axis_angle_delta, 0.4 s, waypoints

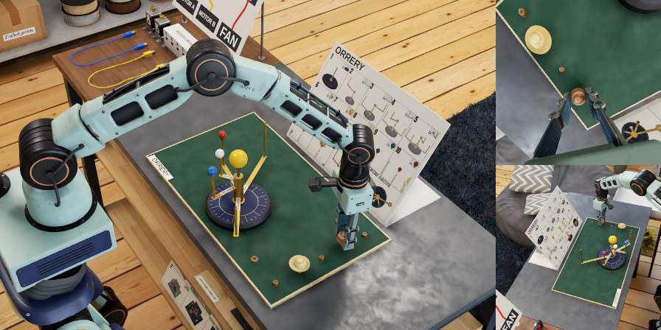R 585 -286 53, 0 -1 -100, 31 95 -1, 32. Base. Camera -186 -1033 1242, 41 61 -68, 84 -55 1

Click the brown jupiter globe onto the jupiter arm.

position: 0.0 0.0 0.6; gripper: 0.1
base: 0.0 0.0 0.0
